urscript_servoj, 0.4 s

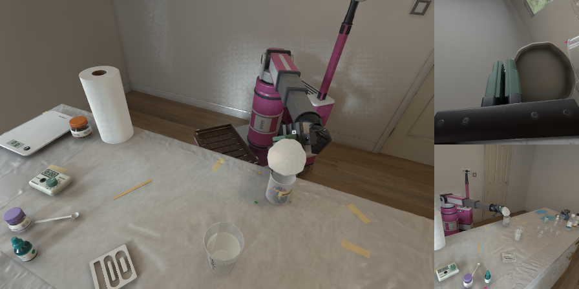R joints -64 95 177 195 -114 -52 49, 504 856 147, 91 21 37, 15 66 -73, 3. Camera 842 1231 521, -30 -71 -64, -93 36 3
servoj([-1.1170, 1.6552, 0.177, 0.195, -1.9823, -0.9117, 0.8550])
rq_move(247)

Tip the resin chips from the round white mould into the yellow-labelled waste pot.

servoj([-1.0916, 1.6939, 0.174, 0.191, -1.7973, -0.7916, 0.5980])
rq_move(244)
